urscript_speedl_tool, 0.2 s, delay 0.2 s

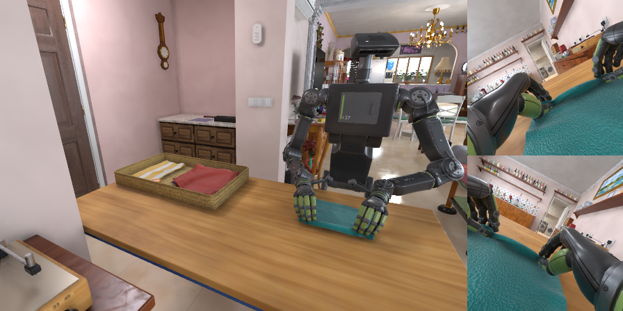R 276 471 718, -2 72 -69, -30 -67 -68, 5, tips 15 37 124, 21 54 125, 4 59 125, -13 52 122, -28 54 109. L 404 468 650, -54 72 -43, 37 66 65, 2, tips 15 -36 125, 21 -53 126, 4 -54 125, -13 -47 121, -28 -49 109. Base. Camera 1295, 0 31 95, 100 1 0

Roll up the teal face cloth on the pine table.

speedl(in_tool([0.000, -0.002, -0.008, 0.47, 0.01, 0.13]), a=5) # right
rq_move(243) # right
set_thumb([0.000, 0.000, 0.000]) # right
set_index([0.000, 0.000, 0.000]) # right
set_middle([0.000, 0.000, 0.000]) # right
set_ring([0.000, 0.000, 0.000]) # right
set_little([0.000, 0.000, 0.000]) # right
speedl(in_tool([0.000, 0.013, -0.005, -0.43, -0.01, -0.16]), a=5) # left
rq_move(255) # left
set_thumb([0.000, 0.000, 0.000]) # left
set_index([0.000, 0.000, 0.000]) # left
set_middle([0.000, 0.000, 0.000]) # left
set_ring([0.000, 0.000, 0.000]) # left
set_little([0.000, 0.000, 0.000]) # left
set_base([0.000, 0.000, 0.00])
